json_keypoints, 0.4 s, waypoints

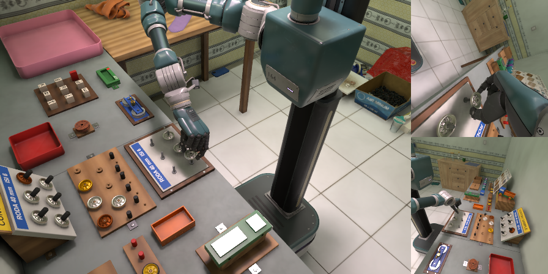R 380 -29 62, 33 15 -93, -36 93 2, 23, tips 15 20 125, 15 70 125, 7 45 63, -10 43 56, -22 42 51. Base. Camera 680 524 765, -37 -59 -71, -84 54 0
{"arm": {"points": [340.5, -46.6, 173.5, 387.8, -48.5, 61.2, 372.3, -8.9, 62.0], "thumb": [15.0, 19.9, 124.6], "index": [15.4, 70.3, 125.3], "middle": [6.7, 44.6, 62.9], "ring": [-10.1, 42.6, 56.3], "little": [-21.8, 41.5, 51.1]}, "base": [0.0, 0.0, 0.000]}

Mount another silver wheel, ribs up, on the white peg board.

{"arm": {"points": [340.4, -46.1, 162.2, 385.0, -41.0, 50.1, 375.0, -15.5, 50.6], "thumb": [15.3, 28.3, 123.5], "index": [16.3, 62.6, 123.6], "middle": [6.7, 44.7, 63.3], "ring": [-10.2, 42.8, 56.1], "little": [-21.2, 41.1, 51.4]}, "base": [0.0, -0.1, 0.000]}
